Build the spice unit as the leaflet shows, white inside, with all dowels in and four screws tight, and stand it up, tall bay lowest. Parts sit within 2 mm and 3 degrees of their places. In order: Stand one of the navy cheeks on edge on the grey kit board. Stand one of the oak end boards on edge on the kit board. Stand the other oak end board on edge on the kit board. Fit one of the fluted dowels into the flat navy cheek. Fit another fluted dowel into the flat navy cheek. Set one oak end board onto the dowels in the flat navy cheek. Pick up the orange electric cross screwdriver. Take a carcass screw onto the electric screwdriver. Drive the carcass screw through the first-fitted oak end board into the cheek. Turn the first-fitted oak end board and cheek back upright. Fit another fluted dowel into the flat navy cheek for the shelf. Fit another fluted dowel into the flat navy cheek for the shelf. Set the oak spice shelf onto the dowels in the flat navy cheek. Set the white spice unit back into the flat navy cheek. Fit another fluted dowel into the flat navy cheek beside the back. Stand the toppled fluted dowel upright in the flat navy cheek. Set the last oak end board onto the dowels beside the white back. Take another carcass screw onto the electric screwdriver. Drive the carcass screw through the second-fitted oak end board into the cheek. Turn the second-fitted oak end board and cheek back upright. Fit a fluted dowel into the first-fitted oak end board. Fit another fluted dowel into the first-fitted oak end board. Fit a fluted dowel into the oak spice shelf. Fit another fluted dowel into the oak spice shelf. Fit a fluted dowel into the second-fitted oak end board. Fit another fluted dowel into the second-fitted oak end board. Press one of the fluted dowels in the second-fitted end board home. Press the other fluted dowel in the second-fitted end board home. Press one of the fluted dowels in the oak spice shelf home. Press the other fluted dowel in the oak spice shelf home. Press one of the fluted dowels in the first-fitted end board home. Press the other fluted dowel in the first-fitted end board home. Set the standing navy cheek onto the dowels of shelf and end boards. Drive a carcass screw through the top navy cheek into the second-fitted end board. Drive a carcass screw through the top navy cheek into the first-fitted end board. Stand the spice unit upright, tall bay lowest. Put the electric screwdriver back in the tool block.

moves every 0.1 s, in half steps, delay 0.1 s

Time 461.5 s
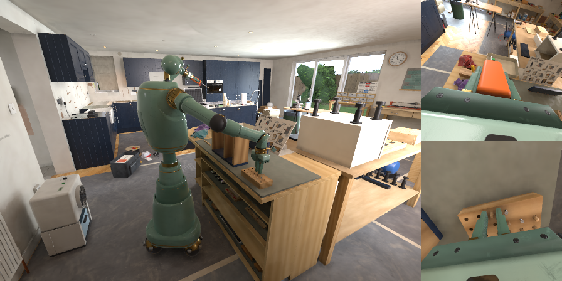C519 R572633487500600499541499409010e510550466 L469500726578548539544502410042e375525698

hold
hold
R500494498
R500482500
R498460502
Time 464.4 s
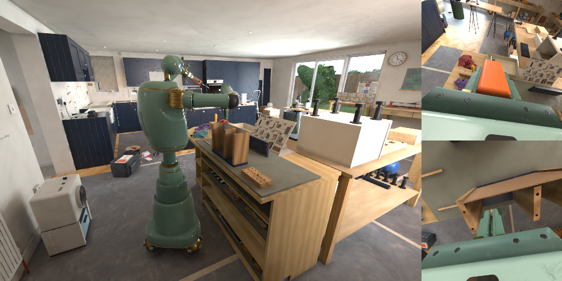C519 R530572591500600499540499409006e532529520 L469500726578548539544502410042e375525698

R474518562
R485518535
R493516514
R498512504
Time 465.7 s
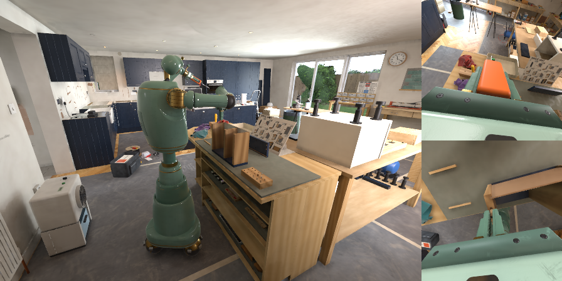C519 R523577606500600500541500409006e529531535 L469500726578548539544502410042e375525698

R500512498
R500512498
R498510498
R498510498
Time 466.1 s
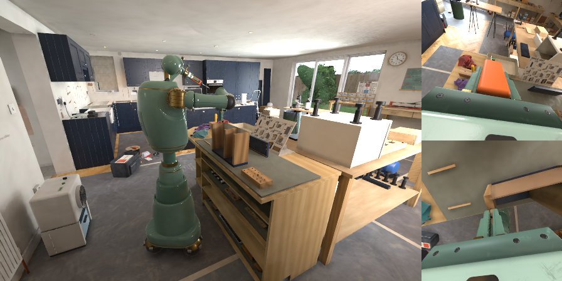C519 R523578606500600500540500409006e529532535 L469500726578548539544502410042e375525698

R500512500
R500512500
R500502498
hold
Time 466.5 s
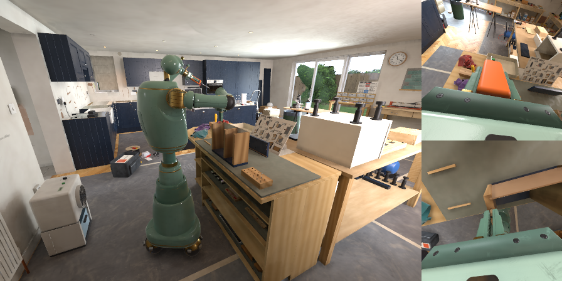C519 R523579606500600500540500409006e529533535 L469500726578548539544502410042e375525698

hold
hold
hold
L498500498
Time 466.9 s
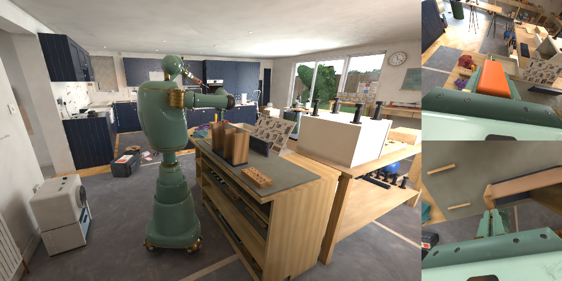C519 R523579606500600500540500409006e529533534 L469500726578548539544502410042e375525698

hold
R500500500
hold
R498504500
R498508500
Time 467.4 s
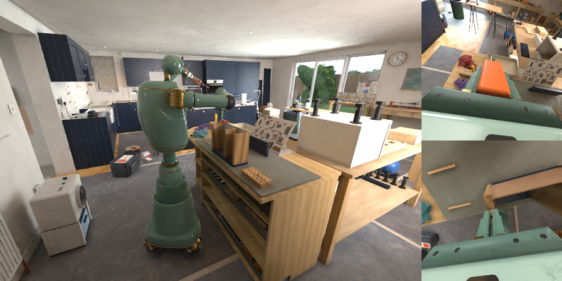C519 R523578606500600500541500409006e529532535 L469500726578548539544502410042e375525698

R500512498
R500512498
R500512498
R498512498
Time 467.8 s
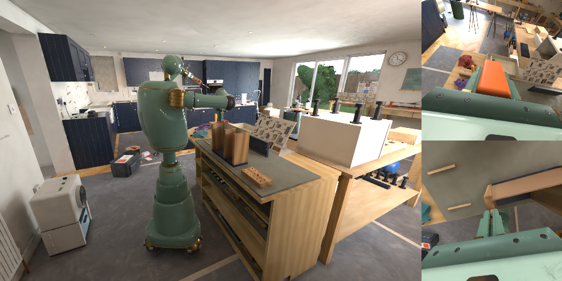C519 R523580606500600500541500409006e529533535 L469500726578548539544502410042e375525698

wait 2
R496510498
R498512498
R498516498
R498520498
